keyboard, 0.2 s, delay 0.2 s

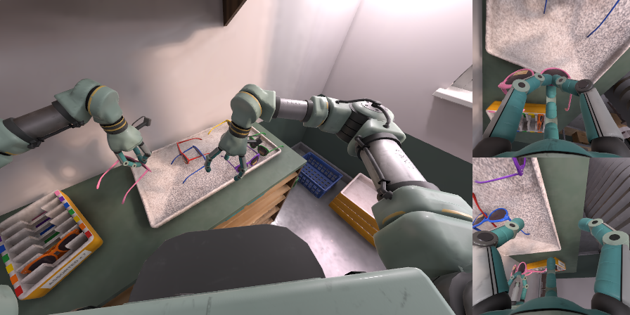R -41 437 334, -31 94 -13, -10 -17 -98, 96, tips 0 -56 147, 48 28 147, -49 28 147. L -342 437 361, 0 100 0, 100 0 1, 1, tips 0 7 145, 7 -2 145, -10 -6 146. Base. Camera 597, 0 76 65, 100 0 0

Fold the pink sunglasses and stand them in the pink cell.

L> d9 s9 q18
